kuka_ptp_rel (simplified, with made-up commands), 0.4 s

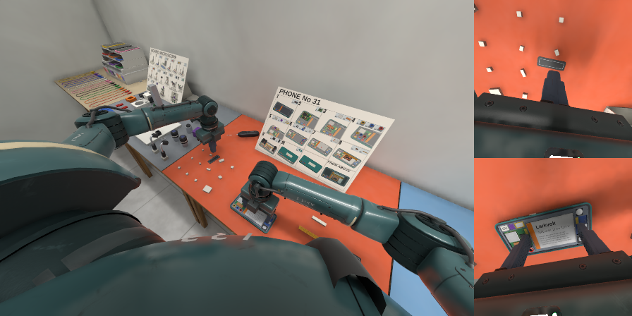R joints 61 -1 -92 86 -119 87 98, 347 94 23, 0 0 -100, -16 -99 0, 83. L joints 61 55 -71 79 75 -82 -84, 503 376 64, 0 0 -100, 96 -29 0, 0. Torso joints 391. Base. Head 28 47. Camera 100 38 559, 60 32 -73, 47 -88 0

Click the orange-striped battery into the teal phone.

R: PTP_REL {A1 0.07, A2 0.03, A3 0.06, A4 0.09, A5 0.07, A6 0.09, A7 0.03}
